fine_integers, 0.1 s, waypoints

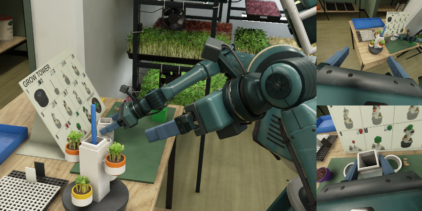R 566 -410 70, 84 0 -54, 0 -100 0, 54. L 384 271 439, 63 -54 -56, -66 -75 0, 110. Base. Camera 447 863 737, -5 -91 -41, -100 3 4
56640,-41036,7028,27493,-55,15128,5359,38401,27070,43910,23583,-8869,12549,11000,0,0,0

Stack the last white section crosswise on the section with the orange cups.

56727,-40986,9228,27571,-80,15094,4493,38419,27007,43837,23527,-8951,12643,11000,6,30,1
